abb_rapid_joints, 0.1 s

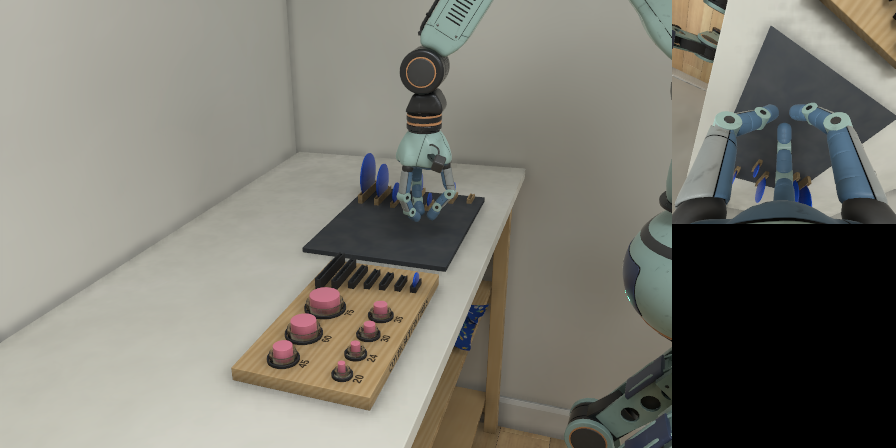R joints -4 22 118 -1 31 4, 405 32 77, 0 1 -100, 100 1 0, 16, tips 0 -16 146, 14 8 147, -14 9 147. Torso joints 256. Base. Camera 122 1093 504, 36 -85 -38, -93 -38 -4
MoveAbsJ [-4.2,21.6,118.1,-0.6,31.2,4.2], vmax, fine, tool0;
g_MoveTo 16.2;
Set_thumb [0.0,-15.8,146.2];
Set_index [13.7,8.2,146.6];
Set_middle [-14.0,8.7,146.6];
Set_torso [255.9];
Set_base [0.0,0.0,0.0];

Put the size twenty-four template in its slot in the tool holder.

MoveAbsJ [2.2,22.3,116.2,0.5,32.3,-3.1], vmax, fine, tool0;
g_MoveTo 16.6;
Set_thumb [0.0,-15.9,146.2];
Set_index [14.0,8.3,146.7];
Set_middle [-14.0,8.5,146.7];
